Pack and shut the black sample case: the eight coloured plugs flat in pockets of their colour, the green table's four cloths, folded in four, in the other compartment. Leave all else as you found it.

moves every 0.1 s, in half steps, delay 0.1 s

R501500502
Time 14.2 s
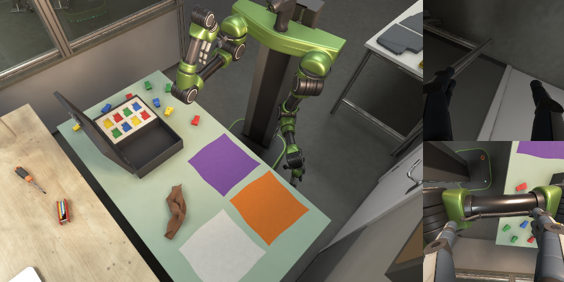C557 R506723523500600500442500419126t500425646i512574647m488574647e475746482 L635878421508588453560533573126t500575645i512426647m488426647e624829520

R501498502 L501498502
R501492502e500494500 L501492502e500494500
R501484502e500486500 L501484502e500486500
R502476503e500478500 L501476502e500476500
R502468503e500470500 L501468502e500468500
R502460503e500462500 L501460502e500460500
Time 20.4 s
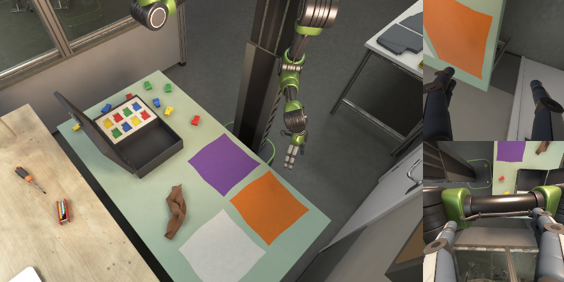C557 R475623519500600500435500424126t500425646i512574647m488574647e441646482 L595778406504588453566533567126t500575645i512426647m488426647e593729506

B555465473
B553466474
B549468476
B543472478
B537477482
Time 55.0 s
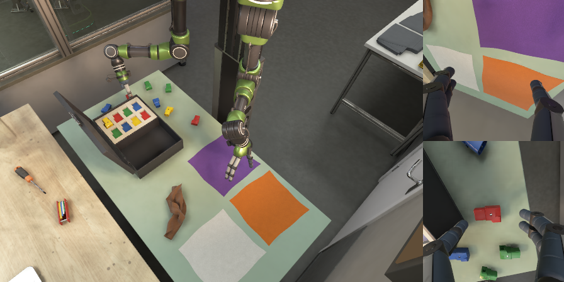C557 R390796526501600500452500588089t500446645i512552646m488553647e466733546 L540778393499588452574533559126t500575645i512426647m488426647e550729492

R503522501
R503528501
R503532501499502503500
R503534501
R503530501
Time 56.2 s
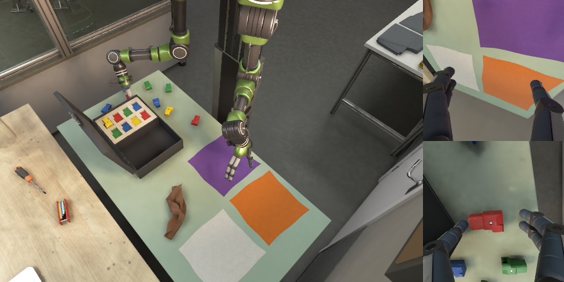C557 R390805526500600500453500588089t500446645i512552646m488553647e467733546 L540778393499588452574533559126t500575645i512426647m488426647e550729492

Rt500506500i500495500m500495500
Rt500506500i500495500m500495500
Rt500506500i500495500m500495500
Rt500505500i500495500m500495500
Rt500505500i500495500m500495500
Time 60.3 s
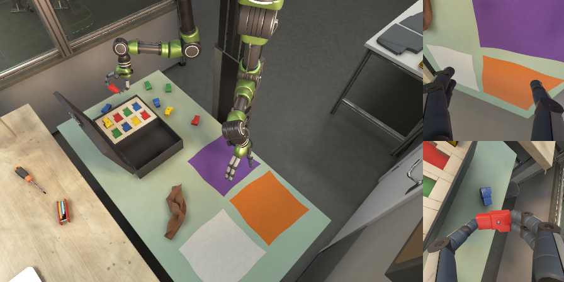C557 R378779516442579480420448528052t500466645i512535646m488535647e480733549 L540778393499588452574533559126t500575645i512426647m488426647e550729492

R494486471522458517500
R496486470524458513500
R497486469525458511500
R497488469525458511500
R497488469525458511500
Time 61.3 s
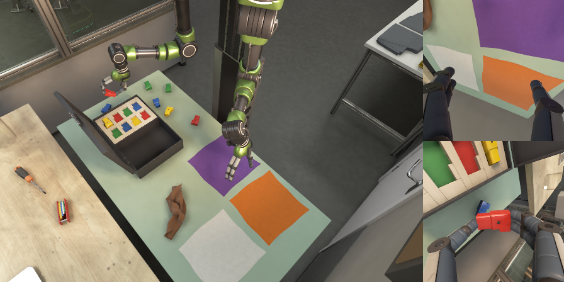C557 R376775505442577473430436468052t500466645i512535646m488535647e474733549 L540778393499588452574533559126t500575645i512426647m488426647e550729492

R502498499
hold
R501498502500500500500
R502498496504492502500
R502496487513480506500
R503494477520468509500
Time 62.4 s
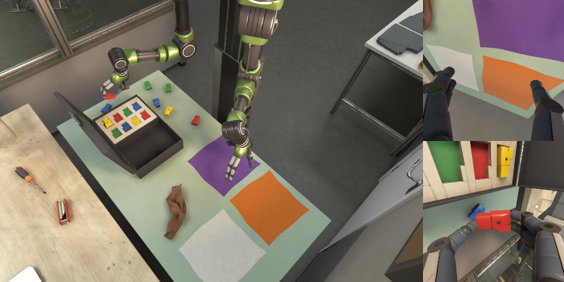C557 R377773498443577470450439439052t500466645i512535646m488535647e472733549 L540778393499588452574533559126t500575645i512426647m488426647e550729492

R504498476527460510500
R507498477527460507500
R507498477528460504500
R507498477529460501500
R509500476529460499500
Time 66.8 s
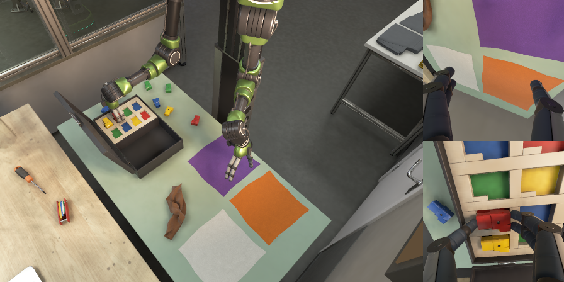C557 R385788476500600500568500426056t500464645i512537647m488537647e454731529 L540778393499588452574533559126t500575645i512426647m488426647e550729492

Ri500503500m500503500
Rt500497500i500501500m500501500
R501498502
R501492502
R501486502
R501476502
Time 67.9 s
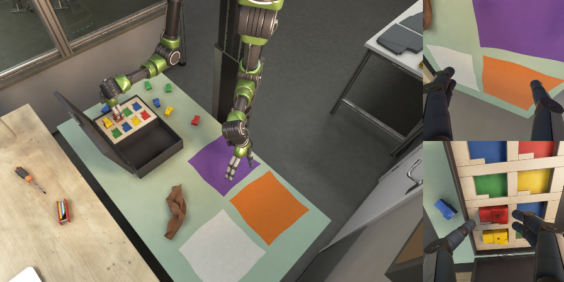C557 R385782476500600500568500427063t500460645i512540647m488540647e454731529 L540778393499588452574533559126t500575645i512426647m488426647e550729492

hold
hold
hold
B498503500
B492511500
B484524500
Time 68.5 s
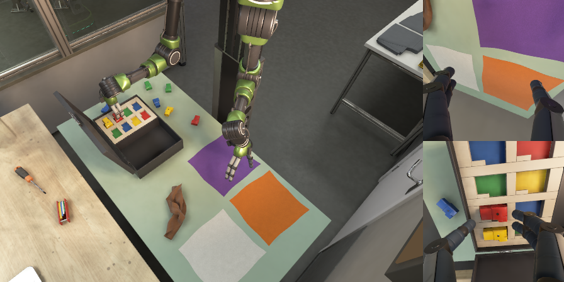C557 R386781476500600500568500426063t500460645i512540647m488540647e454731529 L540778393499588452574533559126t500575645i512426647m488426647e550729492

R509494499 B477536500
B471545500
B466550500
B465552500
B467550500
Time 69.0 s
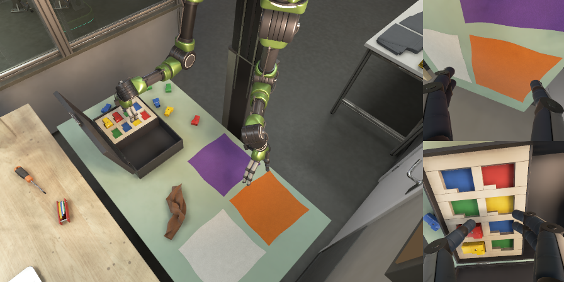C557 R408780471500600500568500427063t500460645i512540647m488540647e476731524 L562778387499588452574533559126t500575645i512426647m488426647e571729487

B471544500
B477535500
B484523500
B492511500
hold
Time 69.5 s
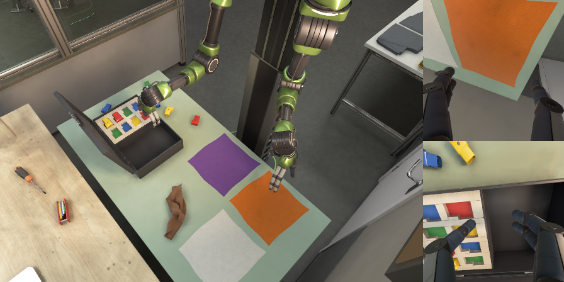C557 R433780464499600500568500426063t500460645i512540647m488540647e501731517 L588778381498588452573534559126t500575645i512426647m488426647e597729481

hold
hold
hold
hold
hold
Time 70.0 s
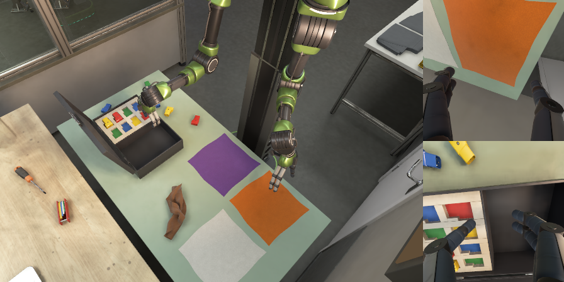C557 R432781465500600500568500426063t500460645i512540647m488540647e500731517 L586778381499588452574533559126t500575645i512426647m488426647e597729481

hold
hold
hold
R498496504498508501500t500497500i500502500m500502500
R499488505498516504500t500493500i500506500m500506500
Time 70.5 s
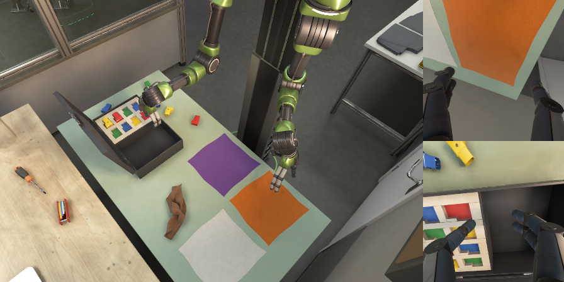C557 R433780465500600500568500426063t500460645i512540647m488540647e501731517 L587778381498588452574533559126t500575645i512426647m488426647e597729480

R501482509492526510500
R500480512486532515500
R499482514479534520500
R500484516474536523500
R500486516474536523500
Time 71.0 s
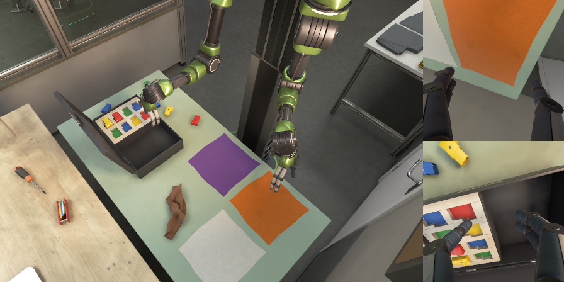C557 R432777466492599494555499416075t500453645i512545647m488545647e502731519 L587778381498588452574533559126t500575645i512426647m488426647e597729481

R501488518473538521500
R499488517475538517500
R500490519474540516500
R500490519474540511500
R500492519474540511500
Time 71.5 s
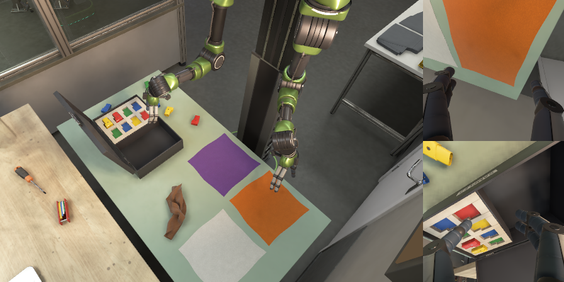C557 R431775469475595480532489406075t500453645i512545647m488546647e508733526 L587778381499588452574533559126t500575645i512426647m488426647e597729481

R501494521473540509500
R501494521473540509500
R501496521472540508500
R500498519469540507500
R501500521470540504500
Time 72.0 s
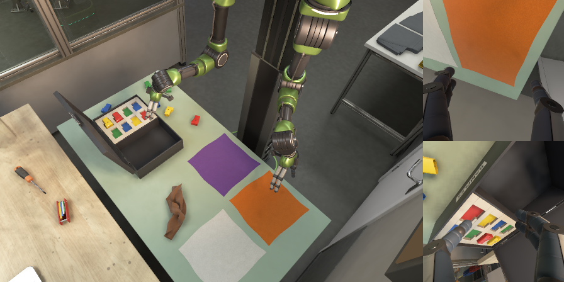C557 R431774472462588472506472404075t500453645i512546647m488546647e513733532 L587778381499588452574533559126t500575645i512426647m488426647e597729480

R500500523470540504500
R500500528471540501500
R501500529472540500500
R501500532471540499500
R502500534472540496500
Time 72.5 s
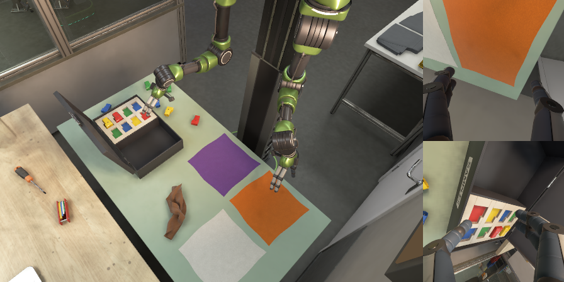C557 R430774477451580467480452414075t500453645i512546647m488546647e518733537 L587778381499588452574533559126t500575645i512426647m488426647e597729480

R501500537473540493500
R502500538475542489500
R502500538477542488500
R503500540477542488500
R504502542477542488500
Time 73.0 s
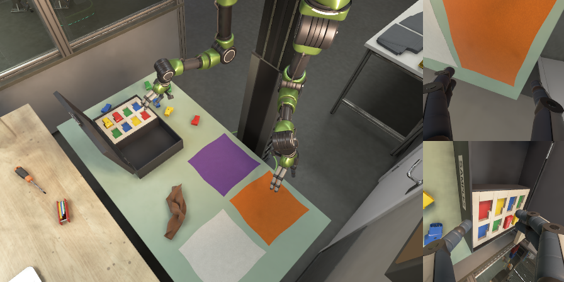C557 R430774484444577468453439436075t500453645i512546647m488546647e523733540 L587778381498588452574533559126t500575645i512426647m488426647e597729480

R503502540478540487500
R503500528483528491500
hold
hold
R501500502500502500500
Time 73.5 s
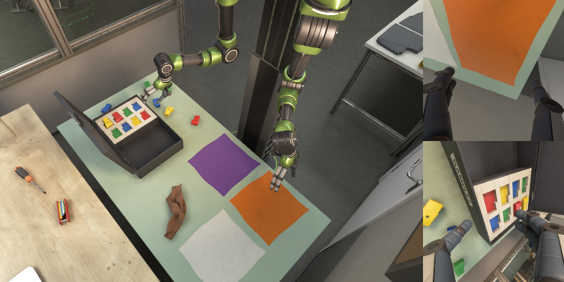C557 R431774490443576470438436455075t500453645i512546647m488546647e526733541 L587778381498588452574533559126t500575645i512426647m488426647e597729480

hold
hold
hold
R501498513492512495500
R502500527486526492500
R503500536479538489500
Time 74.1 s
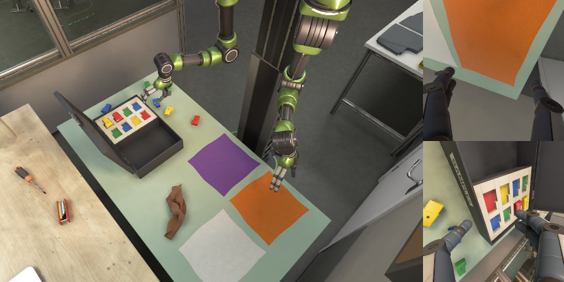C557 R431774491443577471435436459075t500453645i512546647m488546647e527733540 L587778381498588452574533559126t500575645i512426647m488426647e597729480

R504502537477542488500
R503502536475542489500
R502502534475542489500
R501502532475542489500
R501502529475542489500
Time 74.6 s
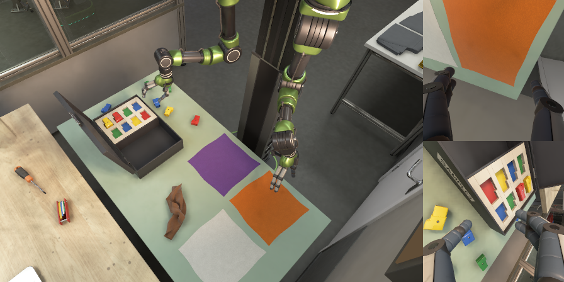C557 R431775498441577475424437486075t500453645i512546647m488546647e530732540 L587778381498588452574533559126t500575645i512426647m488426647e597729480

R502502527475540489500
R501504525476540487500
R501504525476540484500
R501506525478540483500
R501508525480540482500
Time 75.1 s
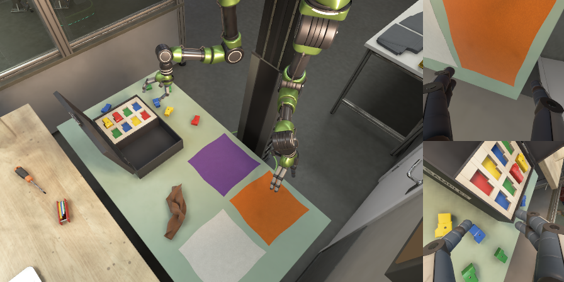C557 R431776504441578479419446523075t500453645i512546647m488546647e533732538 L587778381498588452574533559126t500575645i512426647m488426647e597729480

R500510523480542479500
R500512523482542478500
R499512522483540475500
R499514522486540473500
R499516522486540473500
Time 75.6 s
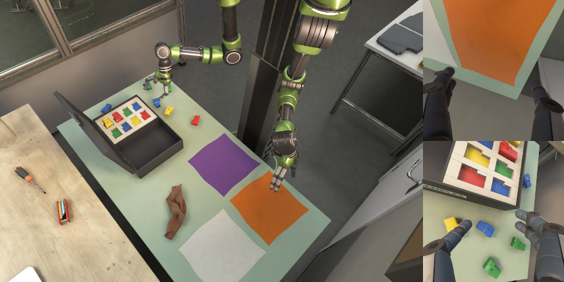C557 R431778508447583484423461550075t500453645i512546647m488546647e532732537 L587778381498588452574533559126t500575645i512426647m488426647e597729480

R498516520489540474500
R498518520491540473500
R499518517495536468500
R498518515497532464500
R497516511502528461500
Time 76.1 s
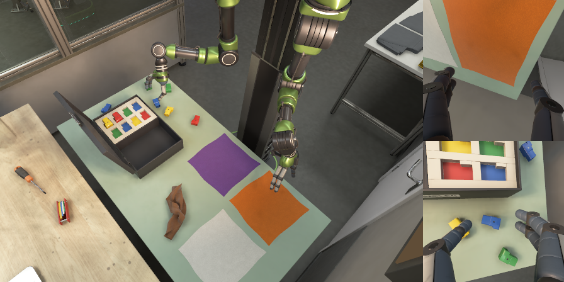C557 R431781512461591490434479572075t500453645i512546647m488546647e527733535 L587778381498588452574533559126t500575645i512426647m488426647e597729480

R495516510503526458500
R495516508505526457500
R495520508506528459500
R496534509506528464500
R496546509506528471500
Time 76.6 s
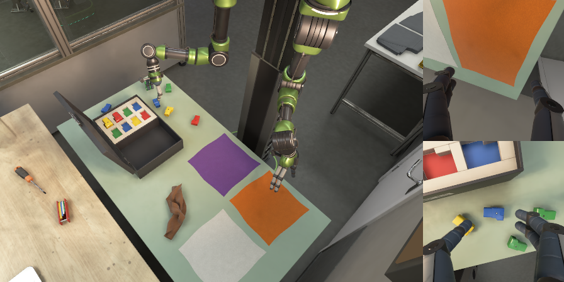C557 R430785514487599497446495584075t500453645i512546647m488546647e514733534 L587778381498588452574533559126t500575645i512426647m488426647e597729480

R498554508503522482500
R499550505
R500536504
hold
hold
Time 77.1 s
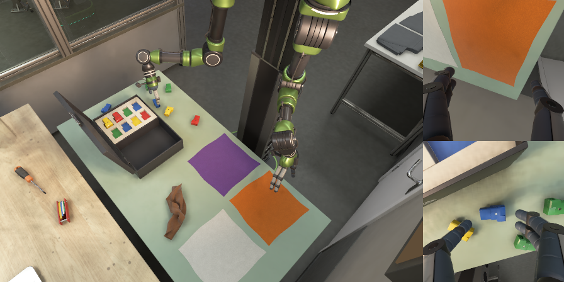C557 R430795516500600500458500591075t500453645i512546647m488546647e508733534 L587778381499588452574533559126t500575645i512426647m488426647e597729480

hold
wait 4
R504498500
hold
hold
hold
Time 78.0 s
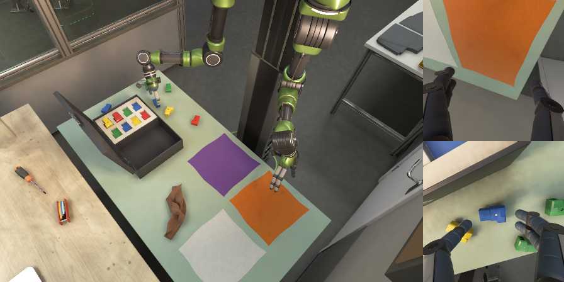C557 R430796516500600500458500591075t500453645i512546647m488546647e508733534 L587778381499588452574533559126t500575645i512426647m488426647e597729480

R500500500
hold
R500504500
R503512501
R504524500
R505536501
R504540500
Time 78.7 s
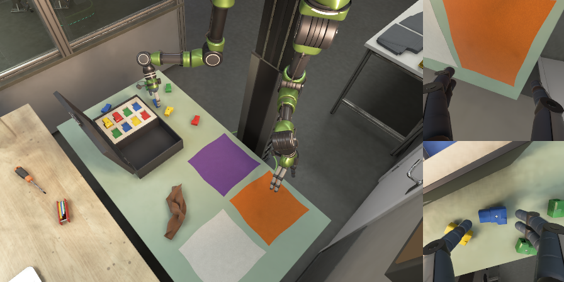C557 R430798515500600500458500591075t500453645i512546647m488546647e508733534 L587778381499588452574533559126t500575645i512426647m488426647e597729480

R504538500500502500500
R504526500
R503514501
hold
hold
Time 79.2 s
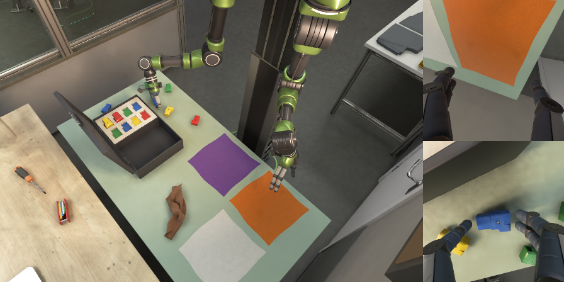C557 R431805515500600500458500591075t500453645i512546647m488546647e508733534 L587778381499588452574533559126t500575645i512426647m488426647e597729480

hold
Rt500505500i500495500m500495500
hold
Rt500505500i500495500m500495500
Rt500505500i500495500m500495500
Rt500505500i500495500m500495500
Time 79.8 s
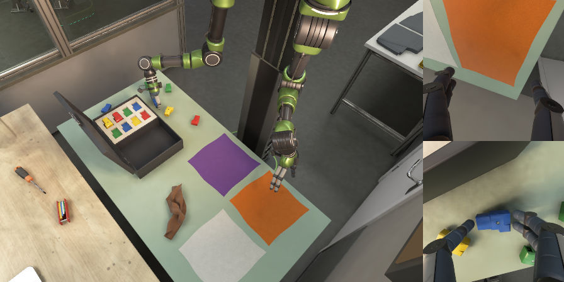C557 R431805515500600500458500591064t500459645i512540647m488540647e508733534 L587778381499588452574533559126t500575645i512426647m488426647e597729480

Rt500505500i500495500m500495500
Rt500505500i500495500m500495500
Rt500505500i500495500m500495500
Rt500501500i500495500m500495500
Rt500503500i500498500m500498500
Rt500507499i500496499m500496499
Rt500512498i500493499m500493499
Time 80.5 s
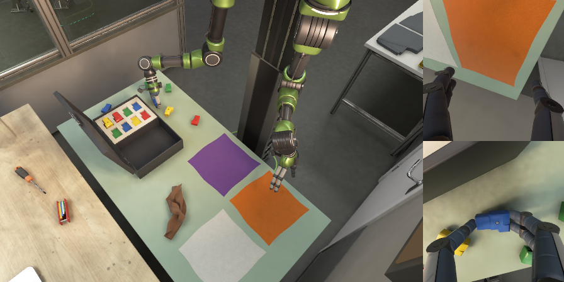C557 R431805515500600500458500591054t500464646i512534647m488535647e508733534 L587778381499588452574533559126t500575645i512426647m488426647e597729480

Rt500512497m500492498
Rt500512497i500491498m500490498
Rt500511498i500490498
hold
hold
R503482501
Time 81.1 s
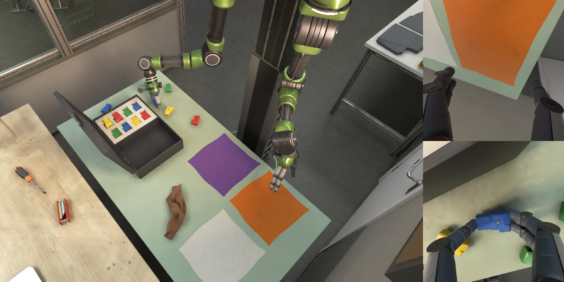C557 R431805515500600500458500591052t500465645i512534646m488535646e508733534 L587778381499588452574533559126t500575645i512426647m488426647e597729480

R503464501501498502500
R503444501500490507500
R503432501497482514500
R502436499496474524500
R502444499495472534500
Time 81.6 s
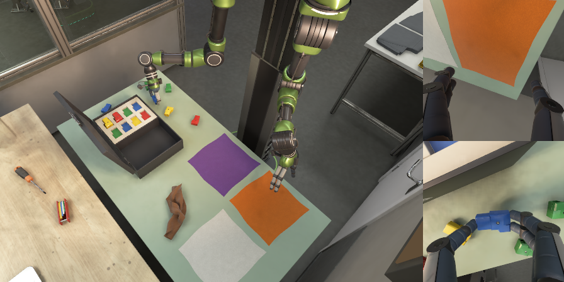C557 R431796515496600499453499588052t500465645i512534646m488535646e510733534 L587778381499588452574533559126t500575645i512426647m488426647e597729480

R502456496495472538500
R502464496495474543500
R500468496497474542500
R499468494500474542500
R495466491502470538500
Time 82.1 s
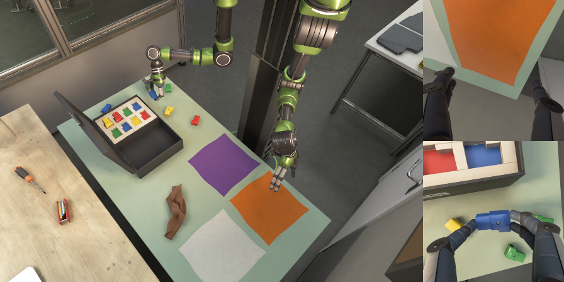C557 R430787514467594493438484577052t500465645i512534646m488535646e523733535 L587778381499588452574533559126t500575645i512426647m488426647e597729480

R493466488505466535500
R492466486510462532500
R491470485512460528500
R491474485514460527500
R491478485516460526500
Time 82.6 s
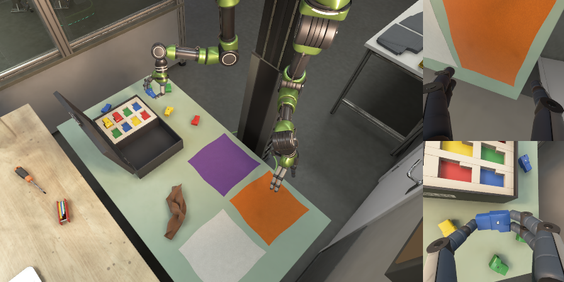C557 R427780511449585487426465558052t500465645i512534646m488535646e528733536 L587778381499588452574533559126t500575645i512426647m488426647e597729480

R490480483517460525500
R490484483519460524500
R488486479521460523500
R488486477521460520500
R486486473524460516500
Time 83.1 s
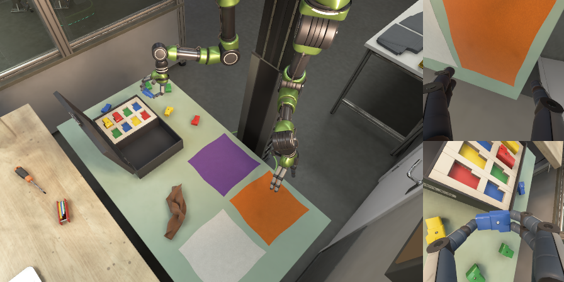C557 R425777508441579483421448533052t500465645i512534646m488535646e529732536 L587778381498588452574533559126t500575645i512426647m488426647e597729480

R484486470524460513500
R483488468526458512500
R482490466527458510500
R483490464527458510500
R483488464527458510500
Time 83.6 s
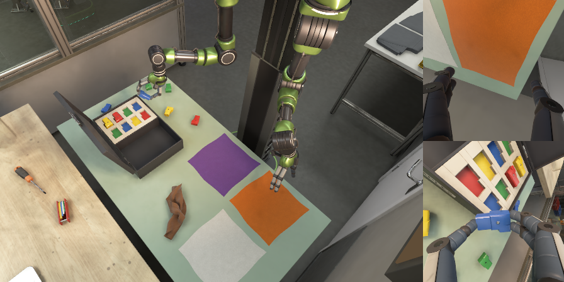C557 R421775501439577479422438499052t500465645i512534646m488535646e524733537 L587778381499588452574533559126t500575645i512426647m488426647e597729480

R483490464527458510500
R484490465524462509500
R487494475516472507500
R494496487509484504500
hold
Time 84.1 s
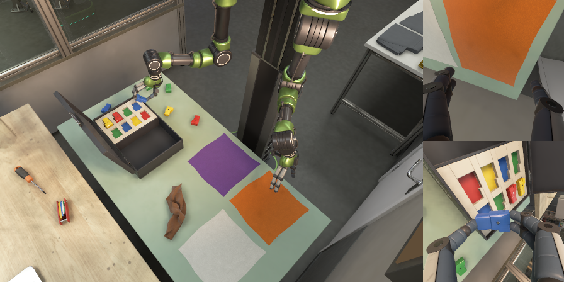C557 R418773494440577476430436469052t500465645i512534646m488535646e517733535 L587778381499588452574533559126t500575645i512426647m488426647e597729480

hold
hold
R496496489508488505500
R488494477516474507500
R483494468522464510500
R483494464525460511500
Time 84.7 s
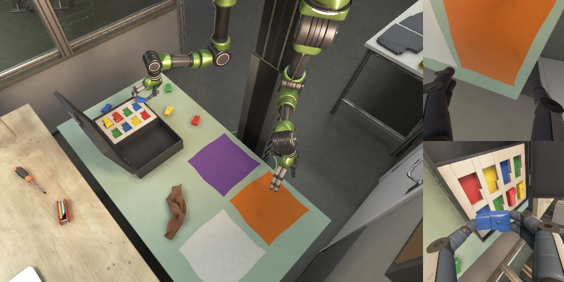C557 R417773492441577475435436459052t500465645i512534646m488535646e514733534 L587778381498588452574533559126t500575645i512426647m488426647e597729480

R484494465526460512500
R484494465526458512500
R484494470528460511500
R484496470528460508500
R484496470529460506500
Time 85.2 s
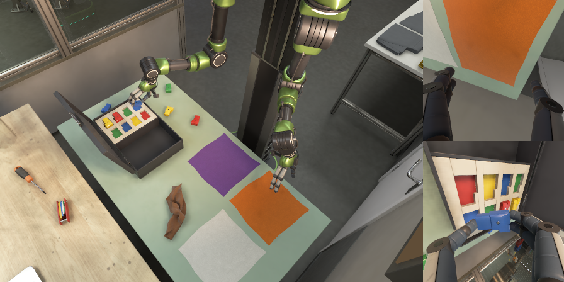C557 R413772486442577473453441434052t500465645i512534646m488535646e511733532 L587778381499588452574533559126t500575645i512426647m488426647e597729480

R485498472531460500500
R483498473531460497500
R483500473530460496500
R483500473529460494500
R483500473528460492500
